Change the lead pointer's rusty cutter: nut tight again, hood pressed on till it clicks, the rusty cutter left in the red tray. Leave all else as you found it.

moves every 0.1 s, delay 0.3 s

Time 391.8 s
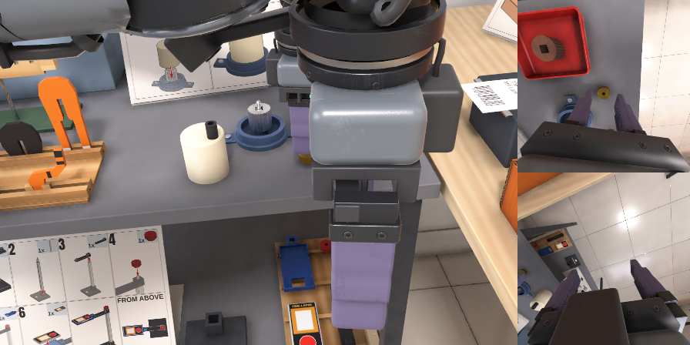C536 R512562310500600500489500401094e423514298 L510596395500600500477500403041e426516401

L500514500
L500508500
hold
hold
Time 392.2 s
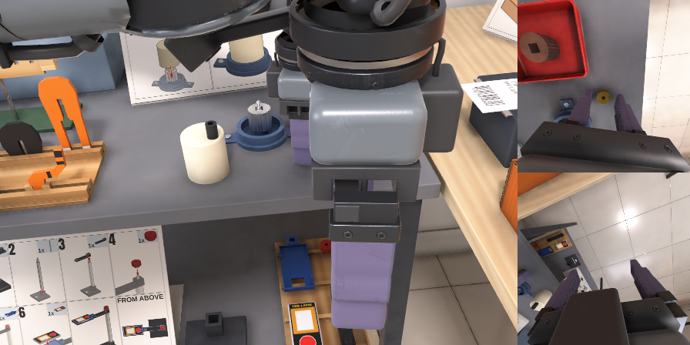C536 R512562310500600500489500401094e423514298 L509601395500600500477500403041e427515399

L500500500500500500460
L500500500500500500460
L500500500500500500460
hold
L500500500500500500471
hold
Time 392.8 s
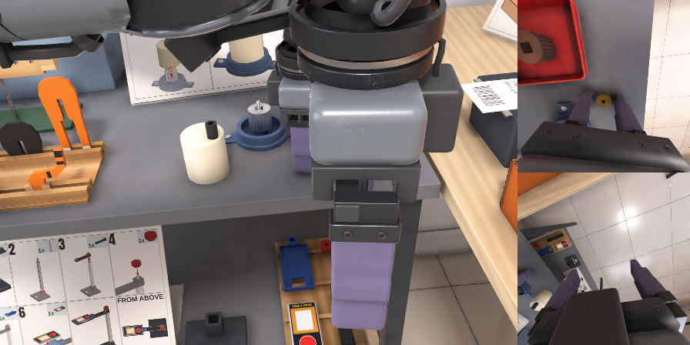C536 R512562310500600500489500401094e423514298 L509604395500600500477500403041e428515399

hold
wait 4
L500489501500499500500
L499477501501498500500
L497467504501496500500
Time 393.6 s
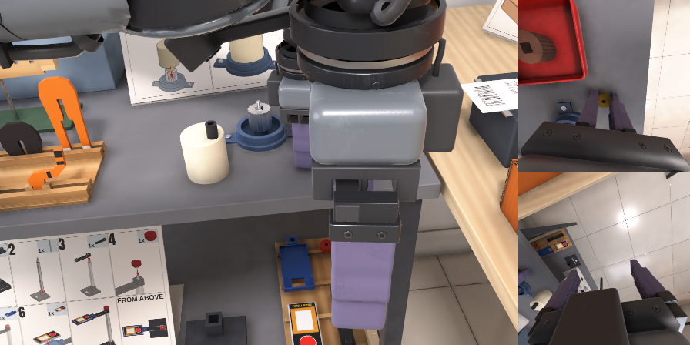C536 R512562310500600500489500401094e423514298 L509604395500600500477500403023e428515399

L493461508500495500500
L483466517499494501500
L473477526500494501500
L469491531500495501500
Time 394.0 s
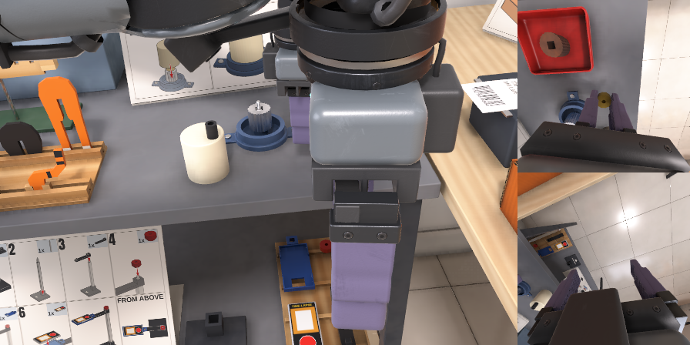C536 R512562310500600500489500401094e423514298 L509592396501600500481501402023e425516401

L470502530500495501500
L480509520500495500500e479503502
L490512510500496500500e488501495
L496508503
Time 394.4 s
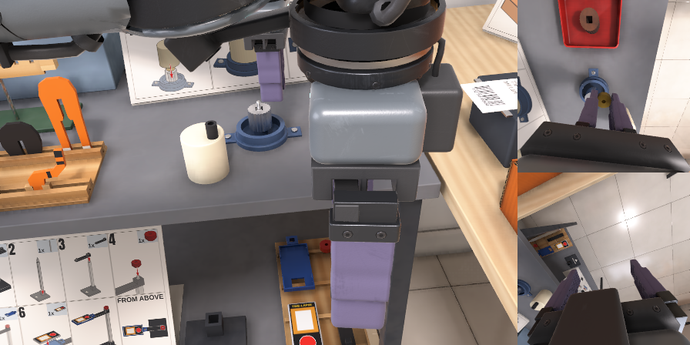C536 R512563310500600500489500401094e423514298 L499584406501600500488500401023e415519412

L499503501
hold
hold
L500503500
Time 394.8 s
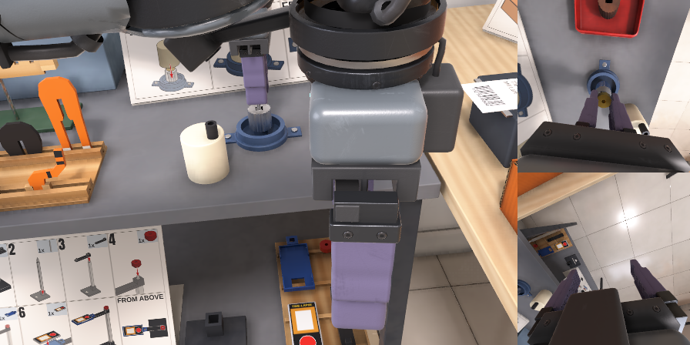C536 R512562310500600500489500401094e423514298 L493588412500600500494500400023e408520411

L500506500
L501507500
L501506500
L500503500
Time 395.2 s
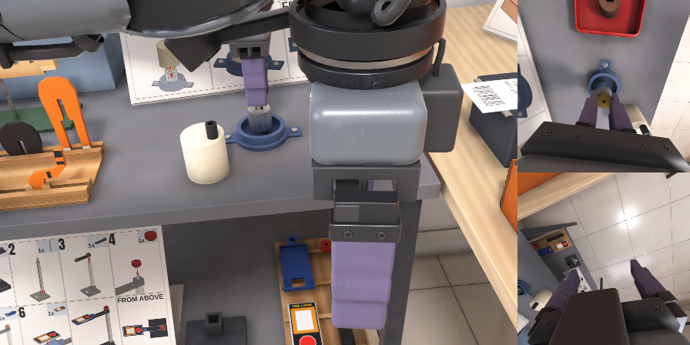C536 R512562310500600500489500401094e423514298 L493588412500600500494500400023e408520411

hold
hold
L501501500500523500500
L501501500500546500500
L501501500500554500500
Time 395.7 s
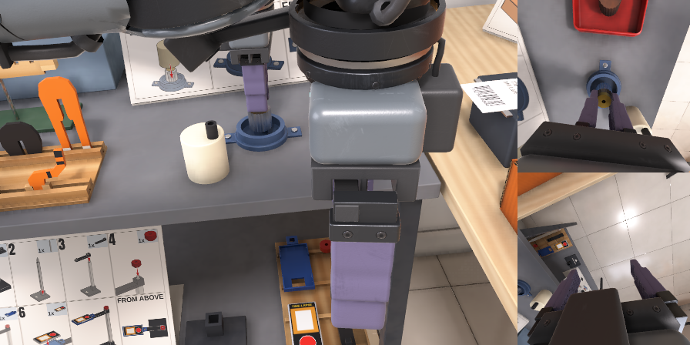C536 R512562310500600500489500401094e423514298 L493591412500600500494500400023e409520409

L501501500500555500500
L501501500500555499500
L500501500500555499500
L500501500500555500500
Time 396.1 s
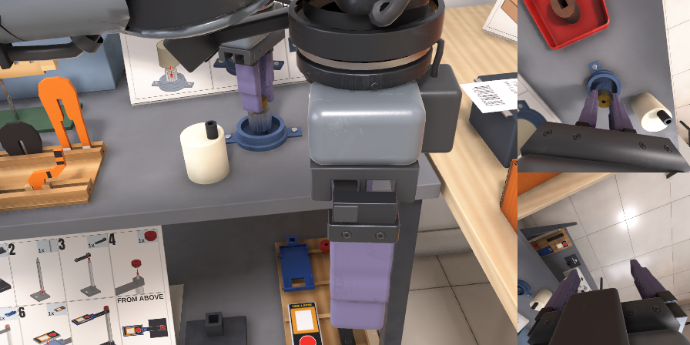C536 R512563310500600500489500401094e423514298 L493591412500600500451500413023e406520412

L500501500500555500500
L500501500500555500500
L500501500500555500500
L500501500500555500500
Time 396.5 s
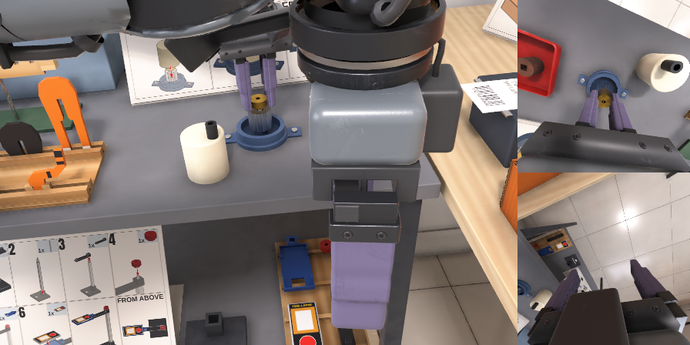C536 R512563310500600500489500401094e423514298 L493591412500600500401500488023e404520415

L500501500500554500500
L500501500500555500500e508499512
L500501500500555500500
L500501500500554500500
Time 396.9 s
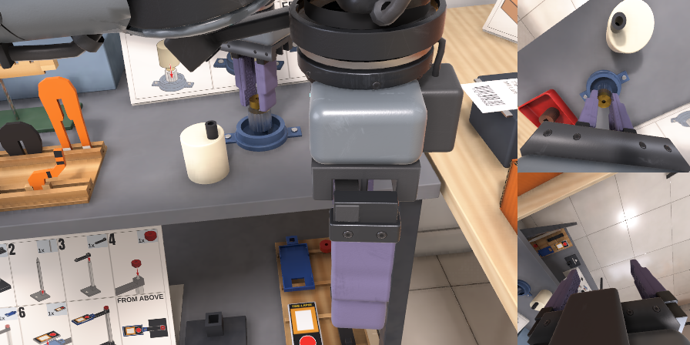C536 R512562310500600500489500401094e423514298 L493591412500600500425500566023e405520418

L501501500500554499500
L501501500500555499500
L501501500500555500500
L501501500500555500500
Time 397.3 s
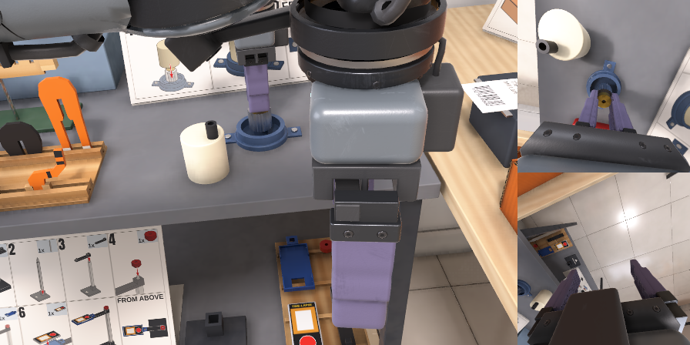C536 R512562310500600500489500401094e423514298 L493591412499600500499500600023e409520422

L501500500500555499500
L501500500500554499500
L501500500500554500500
L501500500500555500500
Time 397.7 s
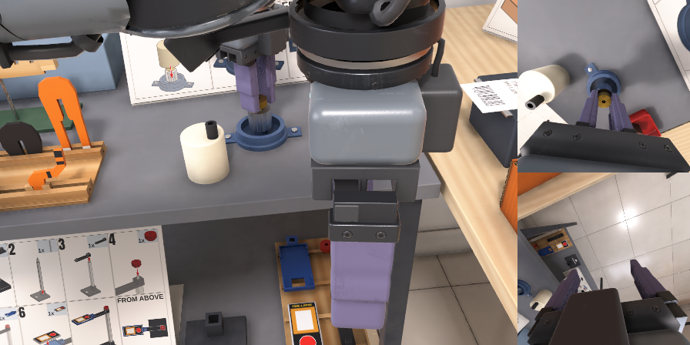C536 R512563310500600500489500401094e423514298 L493591412500600500574500568023e415519429

L501500500500555499500
L501500500500554499500
L501500500500555500500
L501500500500555500500e514488519
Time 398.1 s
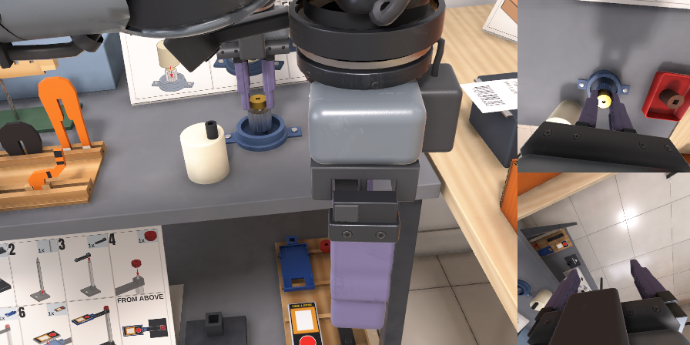C536 R512563310500600500489500401094e423514298 L493591412500600500600500501023e423514441

L501500500500554499500
L501500500500554499500
L501500500500554500500
L501500500500555500500e511488511
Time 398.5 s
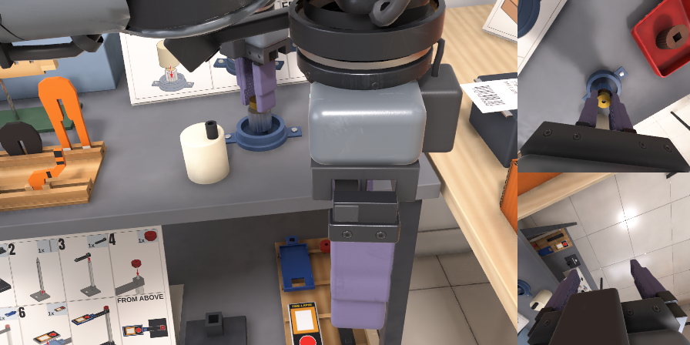C536 R512563310500600500489500401094e423514298 L493591412500600500560500420023e430508451

L501500500500550499512
L501500500500530500500
L500500500500511500500
hold
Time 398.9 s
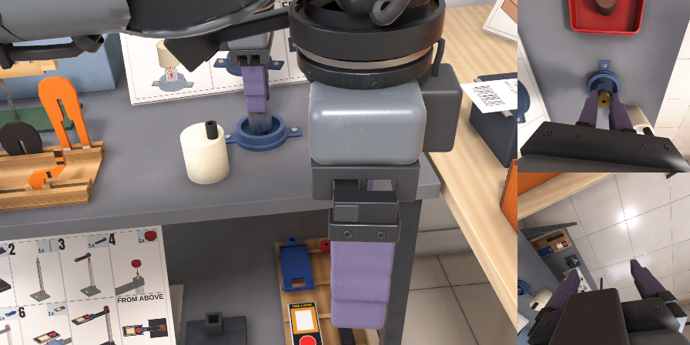C536 R512562310500600500489500401094e423514298 L493591412500600500480500402023e436503457

hold
hold
L500500500
hold
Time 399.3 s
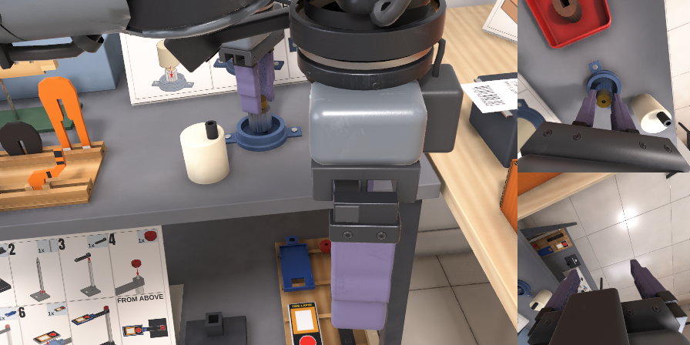C536 R512562310500600500489500401094e423514298 L493591412500600500453500412035e438501458

hold
L500500500500476500500
L500500500500453500500
L500501500500447500500
L500501500500446500500e486514486
L500500500500446500500
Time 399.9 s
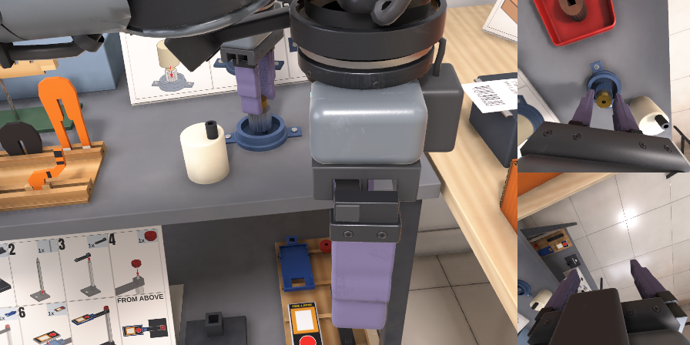C536 R512562310500600500489500401094e423514298 L493591412500600500468500405035e437502458

L499500499500446500500
L500500500500446500500e486513482
L501500500500446500500
L500500500500446500500
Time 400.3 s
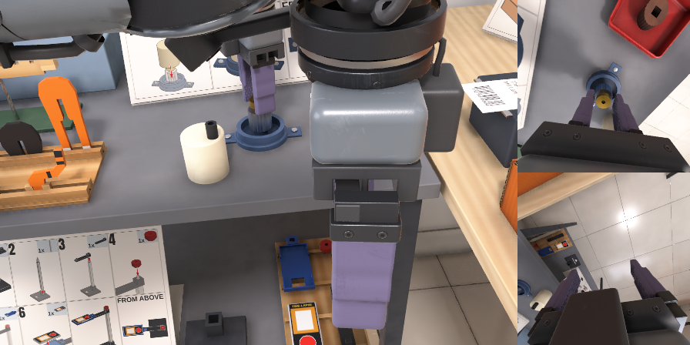C536 R512562310500600500489500401094e423514298 L493591412500600500548500412035e431507452

L500500500500446500500e484513475
L500500500501446500500
L500500499501447500500
L500500500500447500500
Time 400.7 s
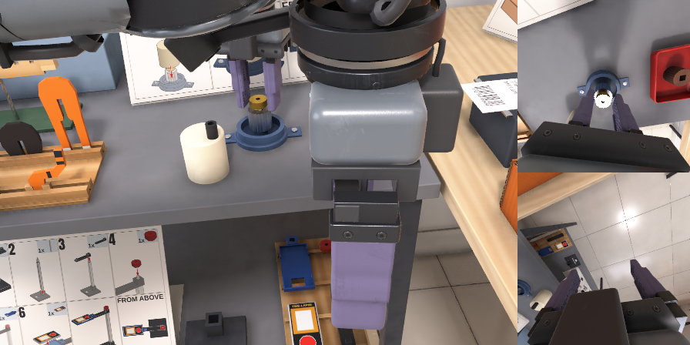C536 R512562310500600500489500401094e423514298 L493591412500600500597500478035e425513444

L500500501500446500500
L500500500500446500500
L500500500500447500500
L500500500501447500500
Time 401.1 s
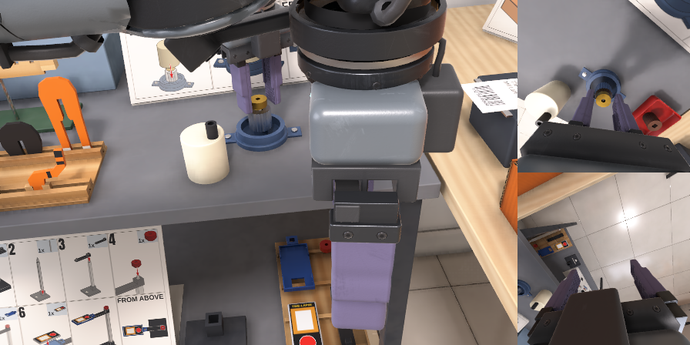C536 R512562310500600500489500401094e423514298 L493591412500600500582500557035e417518432

L500500500501447500500
L501500500501447499500
L500500500500447499500
L500500500500447500500
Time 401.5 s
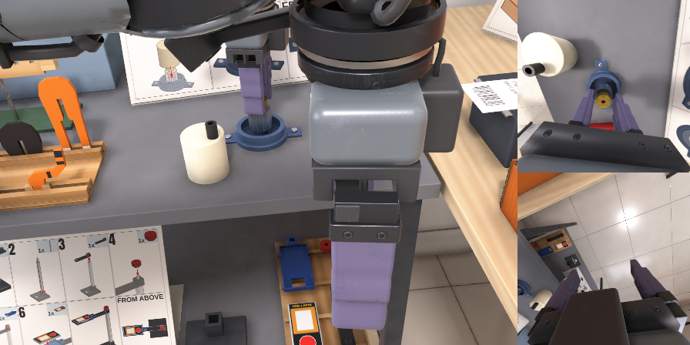C536 R512562310500600500489500401094e423514298 L493591412499600500522501597035e410520423

L500500499500447500500
L501499500501447500500
L500500501501446500500
L500500500500446499500
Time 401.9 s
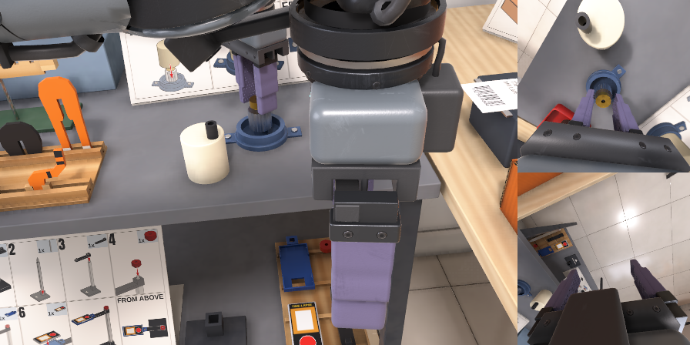C536 R512562310500600500489500401094e423514298 L493591412499600499434500575035e406520419

L500500500500447499500
L500500500500447500500
L501500500500447500500
L500500500501447500500
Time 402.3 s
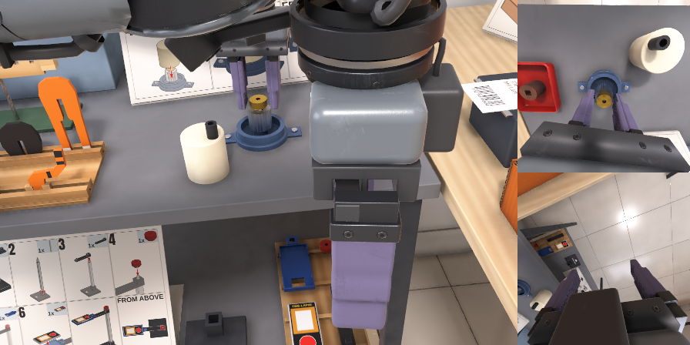C536 R512562310500600500489500401094e423514298 L493591412500600499400500501035e404520415

L500500500501450501500e505500497
L500500500500470500500
L500500501500490500500
hold
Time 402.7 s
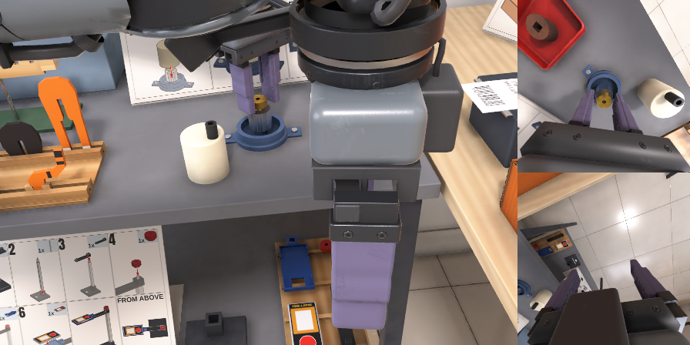C536 R512562310500600500489500401094e423514298 L493591412501600500432500427035e406520412

L500500500500501500465
hold
hold
hold
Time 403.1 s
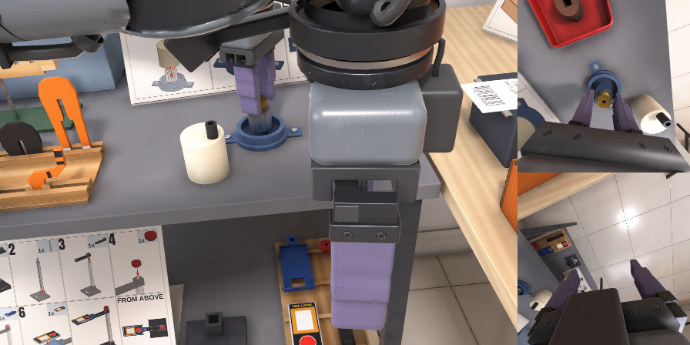C536 R512562310500600500489500401094e423514298 L493591412500600500455500411035e406520411

hold
hold
hold
hold
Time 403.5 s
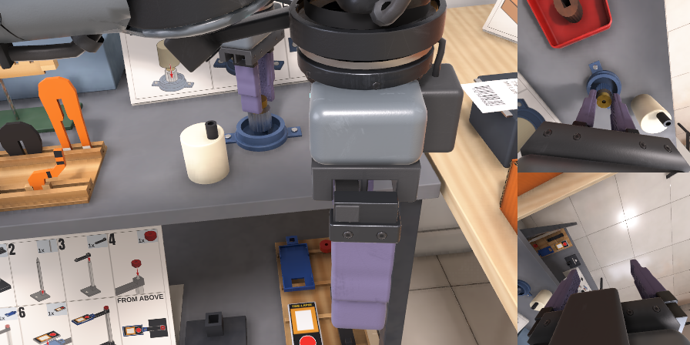C536 R512562310500600500489500401094e423514298 L493591412500600499454500411023e406520411

L500500500501523500500
L500500500501546500500
L500500500500553500500
L500500500500554500500
L500500500500555500500
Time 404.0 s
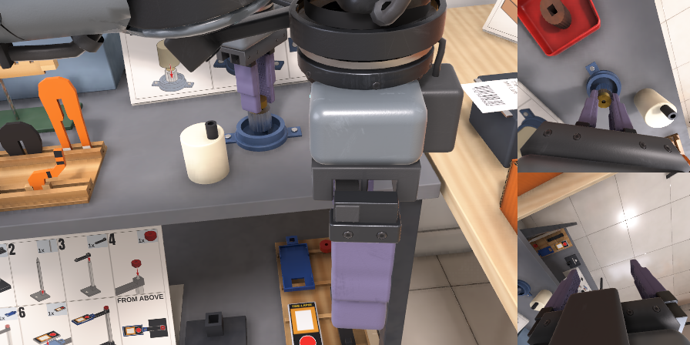C536 R512562310500600500489500401094e423514298 L493591412500600500434500425023e406520412

L500500500500555500500
L500500500500554500500
L500500500500554500500
L501500500500554500500
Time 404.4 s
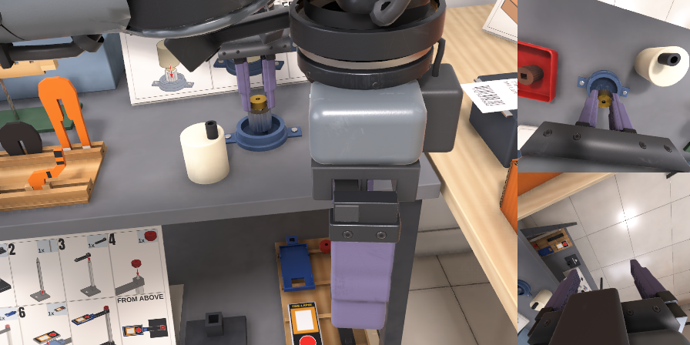C536 R512562310500600500489500401094e423514298 L493591412500600499400500499023e404520415

L501500500500554500500
L501500500500554500500e508499512
L501500500500553500500
L501500500500553499500
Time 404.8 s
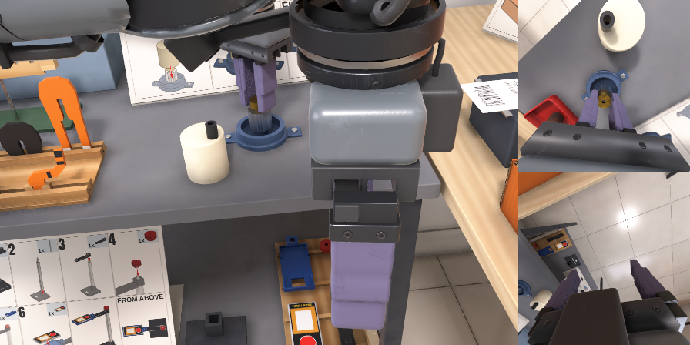C536 R512562310500600500489500401094e423514298 L493591412500600500433500574023e405520418

L501500500500554499500
L501500500500554500500
L501500500500554500500
L501500500500553499500
